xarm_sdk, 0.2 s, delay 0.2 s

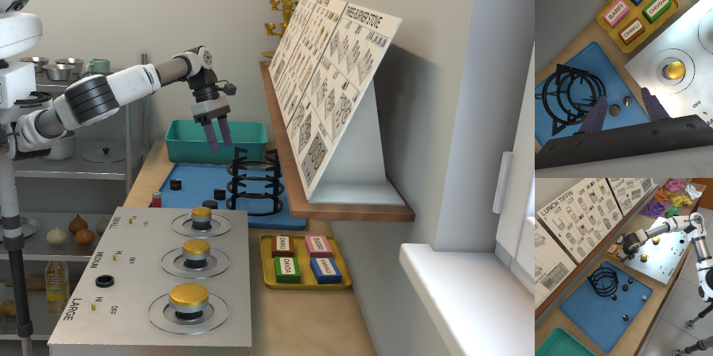R 728 30 233, 31 -16 -94, -46 -89 0, 59. Base. Camera 767 -1458 667, 5 94 -33, 100 -4 5
arm.set_servo_cartesian([728.2, 30.4, 232.6, 179.9, -20.3, -27.1])
arm.set_gripper_position(458)
base.move(0.0, 0.0, 0.0)

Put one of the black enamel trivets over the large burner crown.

arm.set_servo_cartesian([756.9, 128.3, 232.1, 180.0, -14.5, -38.0])
